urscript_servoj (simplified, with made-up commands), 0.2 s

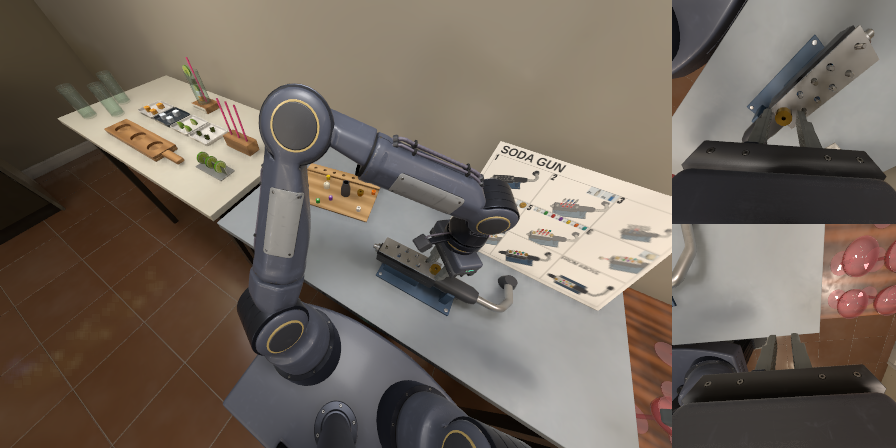R joints -11 -15 -33 108 -27 78 -17, 267 -421 182, 0 0 -100, -1 -100 0, 20. L joints -18 36 37 99 -34 72 -160, 354 -42 124, 0 0 -100, 76 65 0, 35. Torso joints 496. Base. Head 33 54. Camera 33 38 620, 49 31 -81, 54 -84 0
right: servoj([-0.1995, -0.2664, -0.5741, 1.8831, -0.4793, 1.3698, -0.2912])
right: rq_move(208)
left: servoj([-0.3180, 0.6306, 0.6393, 1.7333, -0.6010, 1.2547, -2.7993])
left: rq_move(174)
set_torso([0.496])
set_base([0.000, 0.000, 0.0000])
set_head([0.5674, 0.9484])

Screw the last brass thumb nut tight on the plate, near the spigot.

left: servoj([-0.3204, 0.6105, 0.6470, 1.7051, -0.5803, 1.2963, -2.8008])
set_base([0.000, 0.000, -0.0003])
